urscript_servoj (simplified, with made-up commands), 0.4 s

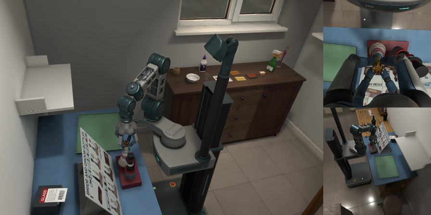R joints 57 -96 -12 133 0 59 -8, 341 14 188, 0 0 -100, 68 73 0, 28, tips 0 -22 156, 25 0 157, 0 25 157, -22 0 157. Torso joints 591. Base. Camera 542 1027 1211, -28 -75 -60, -95 29 8
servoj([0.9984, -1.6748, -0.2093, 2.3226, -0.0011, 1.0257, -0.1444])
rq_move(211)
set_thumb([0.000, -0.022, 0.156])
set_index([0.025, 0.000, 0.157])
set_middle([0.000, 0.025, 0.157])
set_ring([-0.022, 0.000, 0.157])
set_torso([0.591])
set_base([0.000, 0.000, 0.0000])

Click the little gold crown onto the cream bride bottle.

servoj([0.9984, -1.6760, -0.2103, 2.3234, 0.0004, 1.0255, -0.1445])
rq_move(173)
set_thumb([0.000, -0.035, 0.157])
set_index([0.035, 0.000, 0.157])
set_middle([0.000, 0.036, 0.157])
set_ring([-0.034, 0.000, 0.157])
set_base([0.000, 0.000, 0.0002])
